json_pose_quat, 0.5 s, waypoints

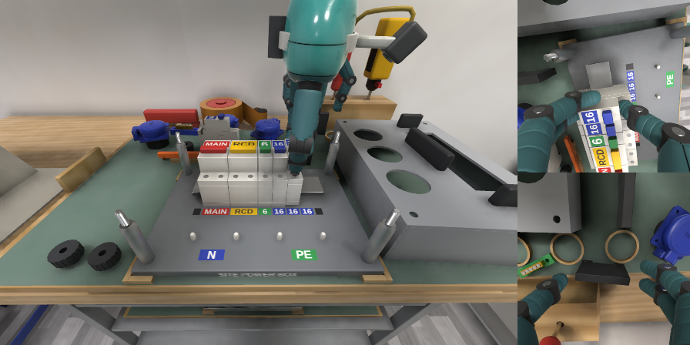R 607 -118 82, 0 0 -100, -2 100 0, 81, tips 0 -50 146, 12 48 147, -12 49 147. L 406 -50 88, 4 1 -100, -97 22 -4, 27, tips 0 24 145, 12 -11 143, -12 -30 147. Base. Head 0 37. Camera 195 0 215, 80 0 -60, 0 -100 0
{"right": {"position": [0.607, -0.118, 0.082], "rotation": [0.000, 0.009, -1.000, 0.001], "gripper": 0.081, "thumb": [0.000, -0.050, 0.146], "index": [0.012, 0.048, 0.147], "middle": [-0.012, 0.049, 0.147]}, "left": {"position": [0.406, -0.050, 0.088], "rotation": [0.020, -0.624, 0.782, -0.008], "gripper": 0.027, "thumb": [0.000, 0.024, 0.145], "index": [0.012, -0.011, 0.143], "middle": [-0.012, -0.030, 0.147]}, "base": [0.000, 0.000, 0.000], "head": [-0.002, 0.648]}

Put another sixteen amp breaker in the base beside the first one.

{"right": {"gripper": 0.082, "thumb": [0.000, -0.050, 0.145], "index": [0.012, 0.049, 0.147]}, "left": {"position": [0.406, -0.050, 0.072], "gripper": 0.012, "thumb": [0.000, 0.007, 0.140], "middle": [-0.012, -0.012, 0.143]}, "head": [-0.002, 0.646]}
